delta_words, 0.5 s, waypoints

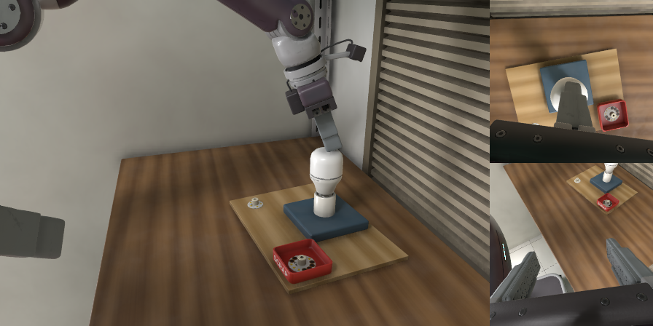R -200 166 252, 25 63 73, 97 -13 -22, 94. L 143 263 664, 35 94 0, -2 1 -100, 0. Camera 434, -2 41 91, 100 4 0

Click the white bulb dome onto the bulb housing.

R left 1 L left 1 down 10 tipaway 0 open 1
